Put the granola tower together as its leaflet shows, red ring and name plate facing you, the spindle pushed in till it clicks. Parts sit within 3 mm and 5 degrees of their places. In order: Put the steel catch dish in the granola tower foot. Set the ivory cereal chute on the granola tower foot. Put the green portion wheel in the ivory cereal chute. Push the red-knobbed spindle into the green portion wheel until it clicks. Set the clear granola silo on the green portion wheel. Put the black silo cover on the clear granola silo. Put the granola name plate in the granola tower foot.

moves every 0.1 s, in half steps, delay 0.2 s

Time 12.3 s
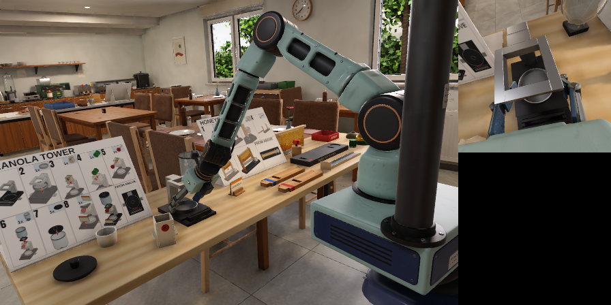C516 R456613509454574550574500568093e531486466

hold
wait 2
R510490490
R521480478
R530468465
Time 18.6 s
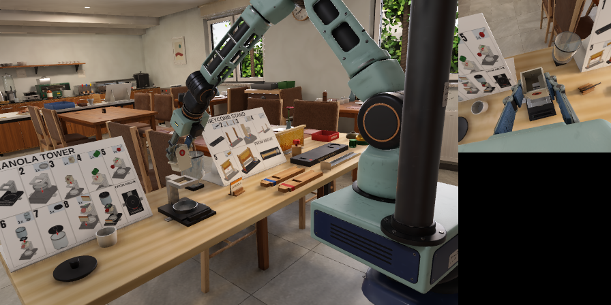C516 R455567510462576553574491567049e545460448

hold
hold
hold
R501512498
R504524498497500500500
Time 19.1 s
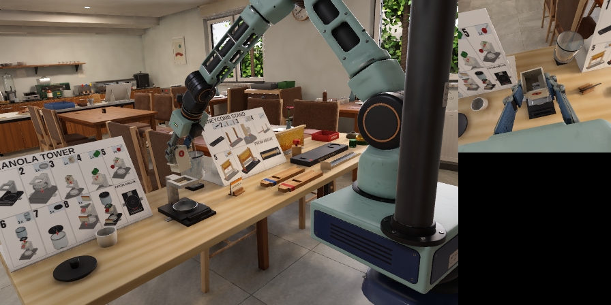C516 R454568509462576553573489568049e545460448

R507530497
R508528499
R504522498
R500514500
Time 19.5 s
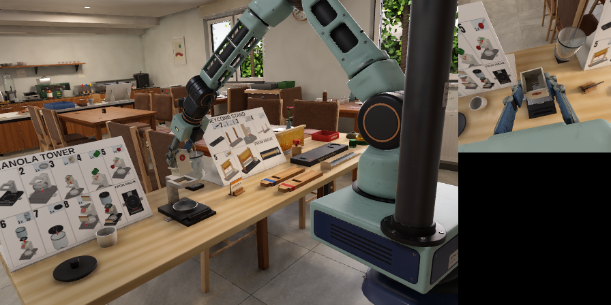C516 R455572509462577552573490568049e544461449

R500510500
R498506499
R493504500
R487502501
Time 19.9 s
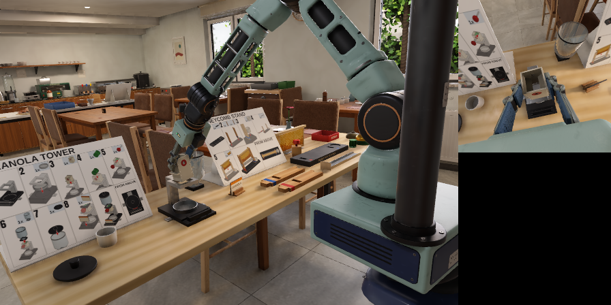C516 R455576509462577552573490568049e542463450

R490502500
R496502499e501506506
R500504500501500506500e504504505
R503508500500500510500
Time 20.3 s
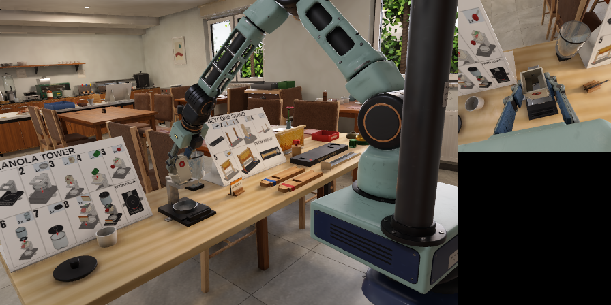C516 R454577509463577552573490568049e541464451

R504510501501500513500
R506512502499500512500
R507516500499500512500
R507518500499500512500
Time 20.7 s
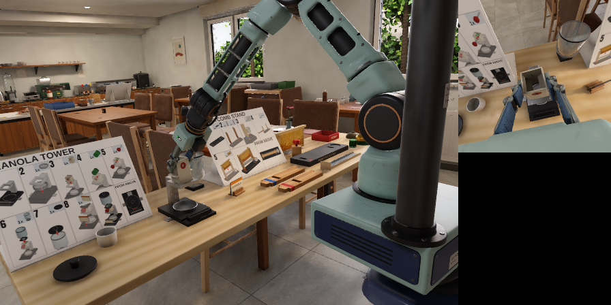C516 R455578509458574553574494567049e542464452

R506516499499500509500e509510521
R503512500499500504500
R501514498500500503500
R501514498
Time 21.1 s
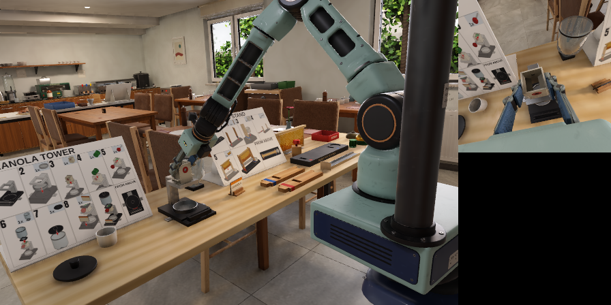C516 R456581509452571552574500568049e545466457

R501508498
R500502500
hold
hold
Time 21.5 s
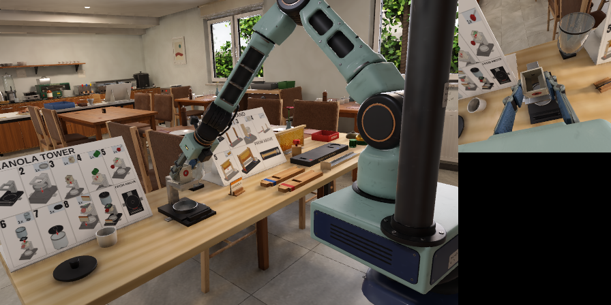C516 R456584509451570553574500568049e545468459

R500500500500500500521
hold
hold
hold
hold
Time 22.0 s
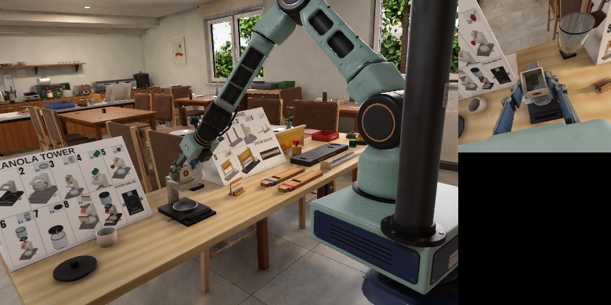C516 R456584509451570552574501568059e545468459

hold
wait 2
R505486496
R511470491500500500492
R519450487498502499500
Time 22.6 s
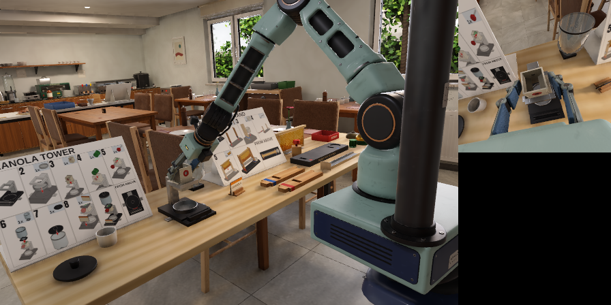C516 R457584508451570552574501568070e545468459

R526442487496506499500
R542448500493514500500
R557460513488522499500
R564472523484528498500e524470458
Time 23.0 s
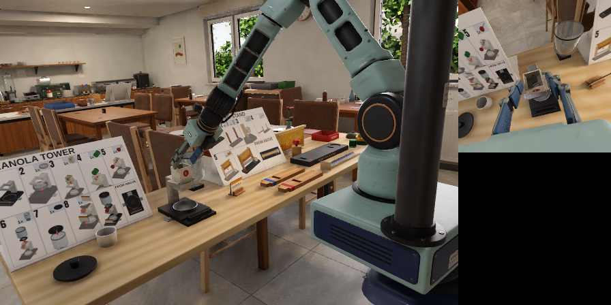C516 R462573506453571553576502565062e549460450

R570480529483530500500
R578494538483530500500
R582504540483528500500
R574508537483524500500
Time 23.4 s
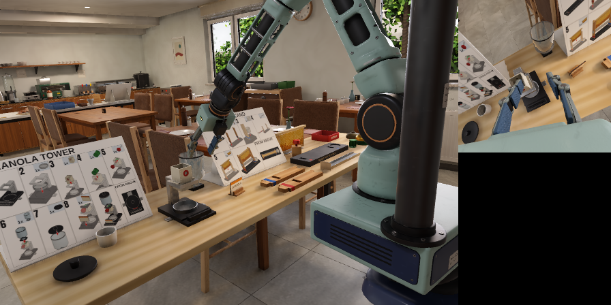C516 R476567511463577553588509547062e555453441

R565510533486522500500
R548510526491516499500
R528506515496510499500
R514502508
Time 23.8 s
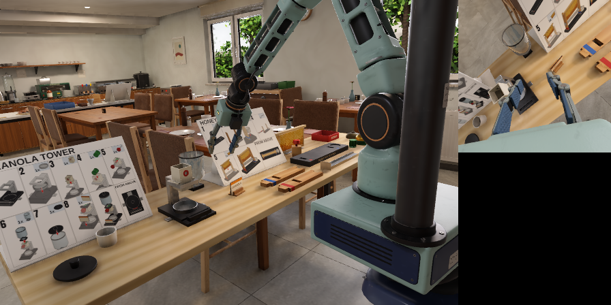C516 R492568519472582549594514530062e562452443

R505502503498502499500
R500502500
hold
hold
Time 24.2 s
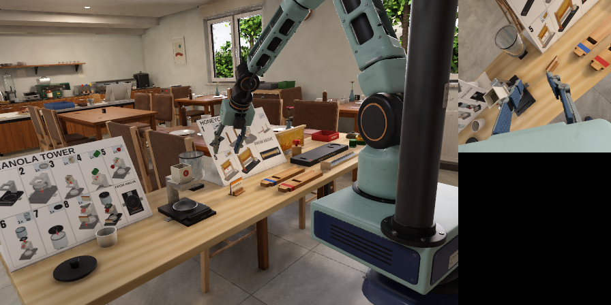C516 R495569521474584548595514526062e564452445

B501499500
B502496500
B503493500
B504490500
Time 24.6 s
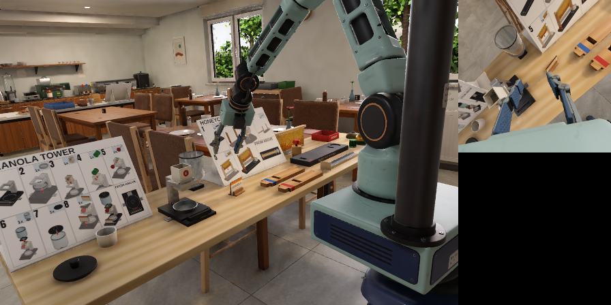C516 R495569521474584549595514526062e564452445

B505488500
B506485500
B507483500
B508480500
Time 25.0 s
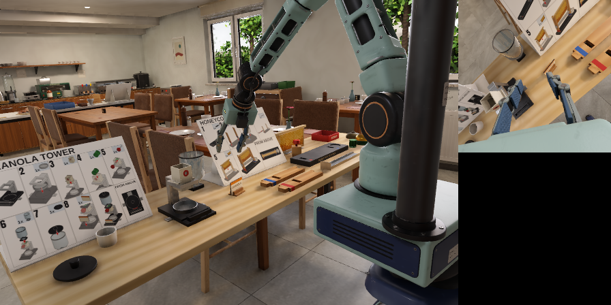C516 R498569525474584549595514526062e566452449

B509478500
B510476499
B511473499
B512471500
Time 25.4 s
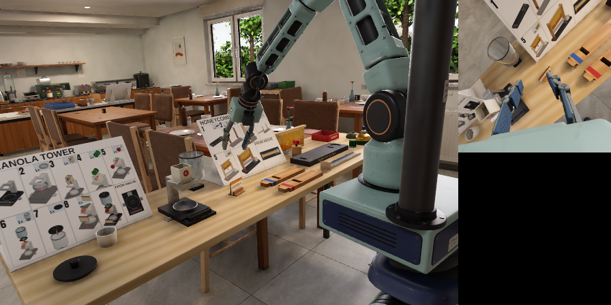C516 R503569533474584549595514526062e571452457

B513470500
B513468500
B513467500
B514465500
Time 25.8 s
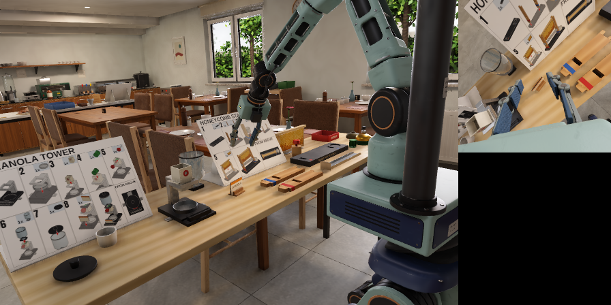C516 R511569545474584549595514526062e578452468

B515464499
B516463499
B516462500
B516462500
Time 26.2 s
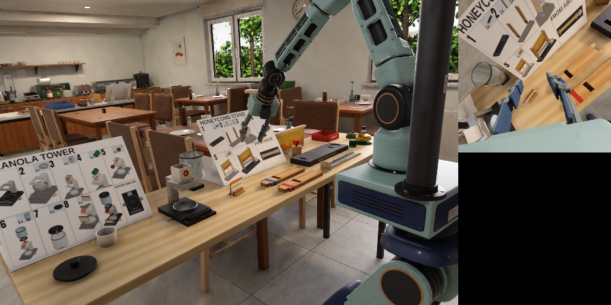C516 R520569559474584549595514526062e588452482

B516461500
B516461499
B516461499
B516461500
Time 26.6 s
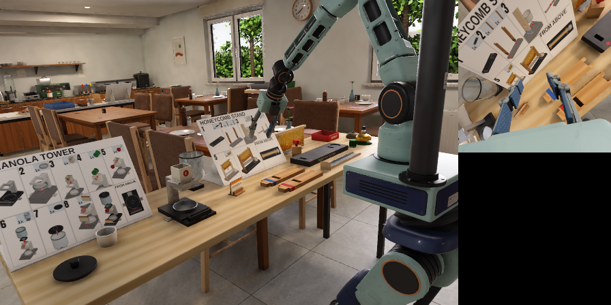C516 R530569575474584549595514526062e598452498

B516461500
B516462500
B516463500
B515463500
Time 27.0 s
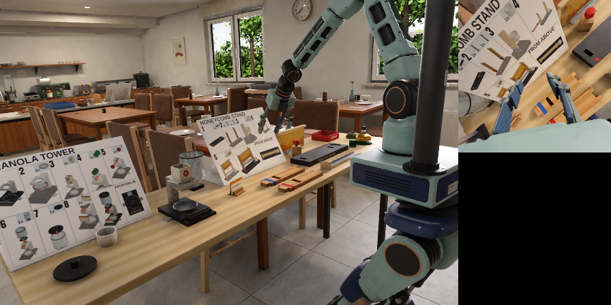C516 R541569591474584549596514526062e608452513

B514465499
B514467499
B514468500
B513469500
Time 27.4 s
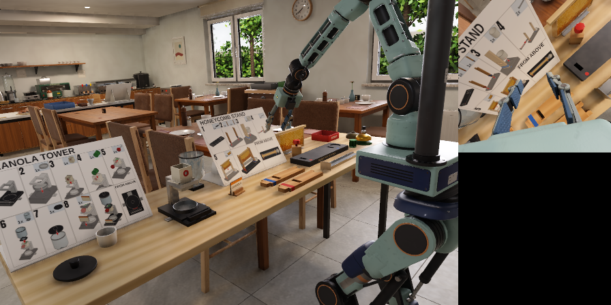C516 R551569605474584549596514526062e618452528

B512470500
B511472500
B510475500
B510478499
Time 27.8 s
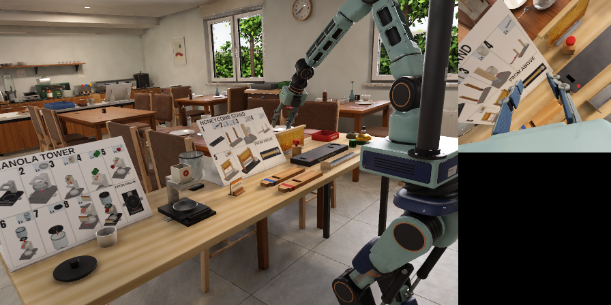C516 R559569618474584549596514526062e626452541

B509480499
B507482500
B506485500
B505487500
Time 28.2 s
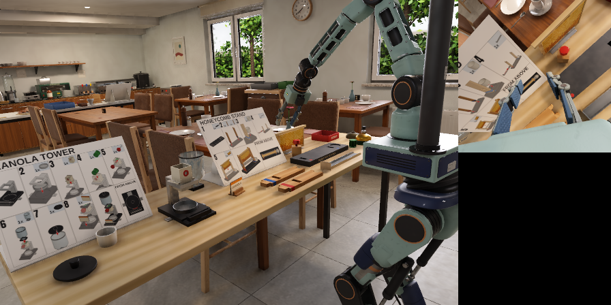C516 R564569627474584549596514526062e632452550

B504490500
B503493500
B502495500
hold
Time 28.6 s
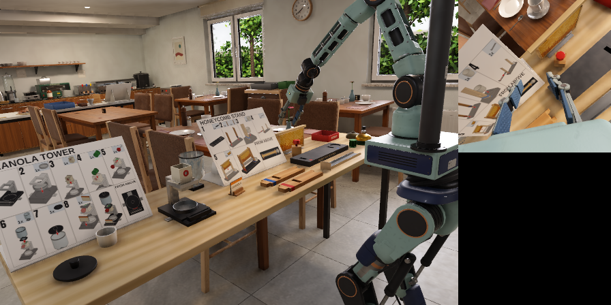C516 R568569631474584549596514526062e636452555

hold
hold
hold
hold
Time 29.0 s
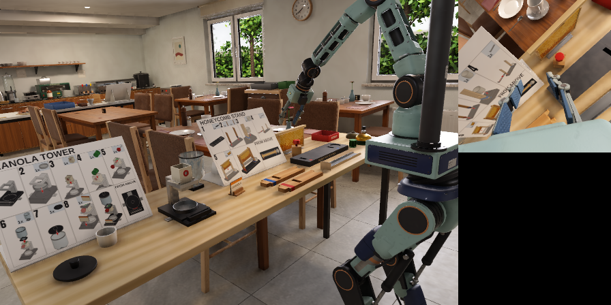C516 R568569632474584549596514526062e636452556

E501501
E510516
E526540
E541563
E545569
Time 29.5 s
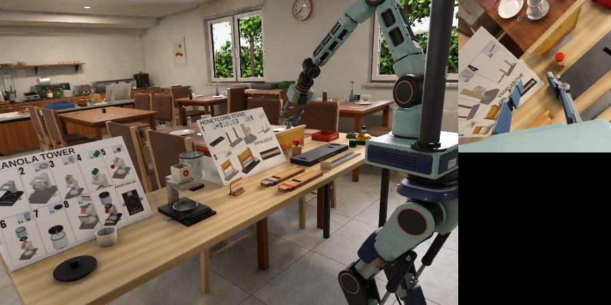C516 R568569632474584549596514526062e636452556

E535553
hold
hold
hold
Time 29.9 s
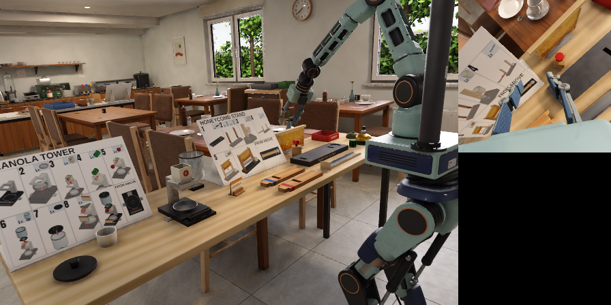C516 R568569632474584549596514526062e636452556

hold
hold
hold
R513504507497504500500
R529510516494508500500
